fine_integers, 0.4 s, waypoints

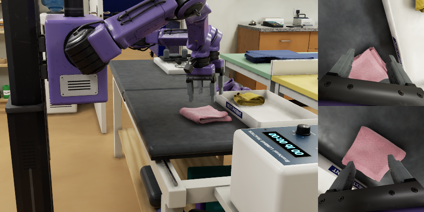R 491 -14 83, 11 1 -99, -79 61 -8, 73. L 565 83 83, 2 -10 -99, 79 -61 7, 72. Base. Camera -19 -1263 439, 26 93 -28, 96 -26 1
49141,-1447,8262,-13446,27282,-627,7269,56545,8252,8255,27378,13333,-437,7199,0,0,0

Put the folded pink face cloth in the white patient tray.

45342,1945,7306,-5031,30014,-1843,7268,55544,5334,7212,29603,4738,-743,7199,0,0,-2
